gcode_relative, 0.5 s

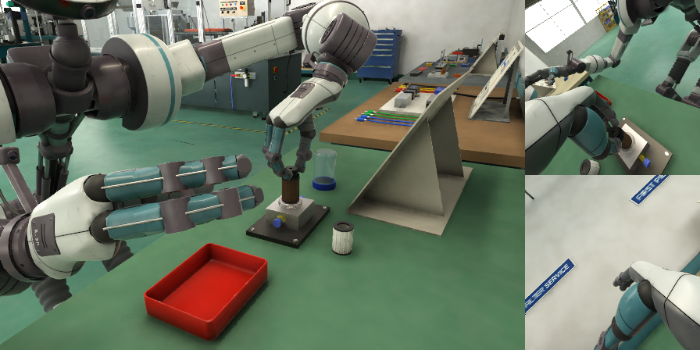R 756 -131 251, 41 91 5, 82 -40 40, 119, tips 21 -13 152, 30 130 154, 6 130 155. L 569 217 125, 0 -1 -100, 16 99 -1, 23, tips 22 -36 153, 33 -80 154, 9 -79 155. Camera 1020 -345 393, -64 68 -37, 73 68 -2

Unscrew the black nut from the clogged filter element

T2 G91 G1 X-0.2 Y0.2 Z-0.4 A0.0 B0.1 C17.5 S3.7
T2 M100 (thumb) 1.0 -8.3 -4.0
T2 M100 (index) -0.9 6.9 -1.8
T2 M100 (middle) -1.0 5.0 -3.1
